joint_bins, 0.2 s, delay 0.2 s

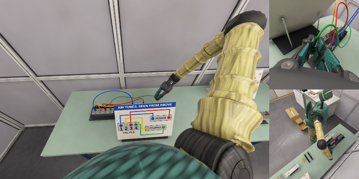R joints 135 55 -15 102 13 -70 27, 491 -472 186, -15 89 -44, 99 17 0, 14. Torso joints 845. Base. Head -30 46. Camera 120 -41 834, 60 -35 -72, -50 -87 0

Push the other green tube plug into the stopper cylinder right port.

113 143 147 137 145 140 123 0 128 128 128 128 128 128
